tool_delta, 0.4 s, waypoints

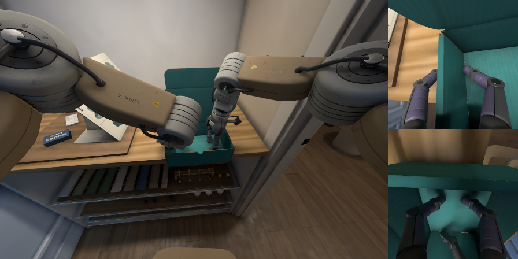R 66 394 370, -15 99 2, 11 4 -99, 29, tips 0 -24 146, 0 22 146. L -99 387 377, -23 76 61, 97 20 12, 27, tips 0 28 144, 0 -16 146. Base. Head 1 40. Camera 413, 0 65 76, 100 0 0

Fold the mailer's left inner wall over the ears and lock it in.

R501502512501500499525t500500500i500525505 L499503500507499506486t500499500i500512496 B500500500 E499500
